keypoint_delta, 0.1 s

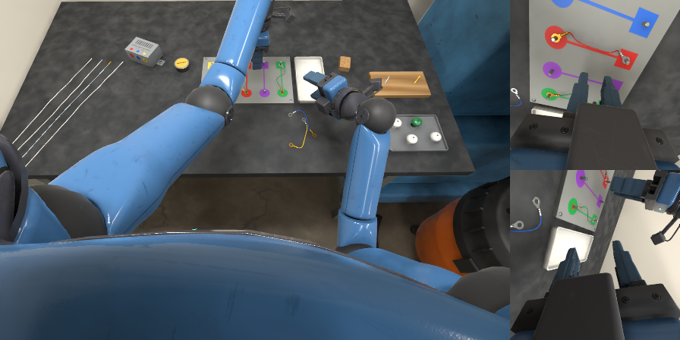R 159 523 479, -38 47 79, -47 -84 27, 50. L 4 570 618, -3 100 2, -13 -2 99, 22. Camera 642, 0 92 40, 100 0 0

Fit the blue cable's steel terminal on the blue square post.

R543484503540524482540535508 L516499480511498507482500508
